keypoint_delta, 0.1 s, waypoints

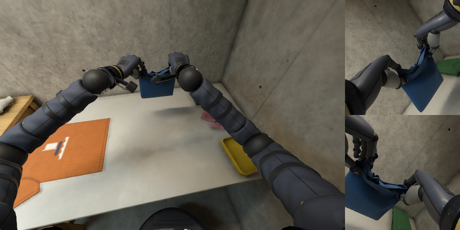R -3 315 542, -13 77 63, -15 -64 75, 2, tips 16 33 125, 22 51 126, 6 50 126, -13 47 121, -28 88 110. L -126 315 515, 26 77 59, -31 64 -70, 3, tips 17 -35 125, 21 -53 127, 9 -52 126, -13 -47 121, -28 -49 109. Base. Head 0 49. Camera 646, 0 75 66, 100 0 0

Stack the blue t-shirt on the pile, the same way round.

R500500499499496504500501497t504539480i496477489m499487493r500501500l500501500 L500499499501497504498503497t504459478i498524489m496512494r500500500l501500500 B579500501 E501500
